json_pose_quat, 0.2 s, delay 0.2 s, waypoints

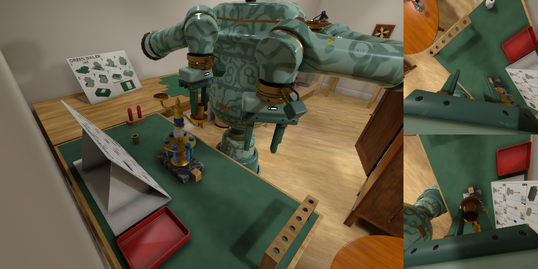R 398 106 299, 0 0 -100, 100 0 0, 29. L 402 319 282, 0 0 -100, 64 -77 0, 50. Base. Camera 757 485 546, -59 -60 -54, -73 69 3
{"right": {"position": [0.398, 0.106, 0.299], "rotation": [0.000, 0.707, 0.708, -0.001], "gripper": 0.029}, "left": {"position": [0.402, 0.319, 0.282], "rotation": [0.000, 0.940, 0.340, 0.001], "gripper": 0.050}, "base": [0.000, 0.000, 0.000]}

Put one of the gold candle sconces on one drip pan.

{"right": {"position": [0.397, 0.106, 0.297], "rotation": [0.000, 0.731, 0.682, -0.001], "gripper": 0.000}, "left": {"rotation": [0.001, 0.939, 0.344, -0.001]}}
